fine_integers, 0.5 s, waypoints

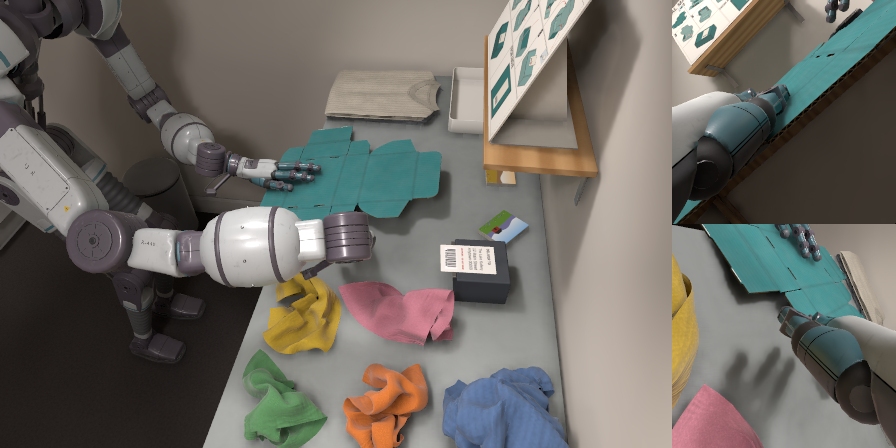R 888 -245 853, 37 10 -92, -40 91 -6, 35, tips 72 128 92, 38 178 119, 6 189 126. L 593 96 733, 62 14 -77, -78 7 -62, 34, tips 71 -127 93, 38 -174 123, 6 -190 126. Base. Camera 1023 -957 1728, -19 68 -71, 98 21 -7
88751,-24491,85295,-5838,26847,342,3518,7194,12780,9178,3769,17751,11945,642,18926,12593,59291,9600,73259,-17541,17959,-4734,3418,7064,-12746,9317,3806,-17434,12254,615,-18975,12588,0,0,0

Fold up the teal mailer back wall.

88787,-24509,85230,-5838,26853,340,3483,7191,12777,9183,3754,17733,11963,634,18919,12597,59737,9616,72872,-17258,17565,-4956,3356,6578,-12919,9286,3768,-17670,12019,615,-18942,12561,20,-3,-4
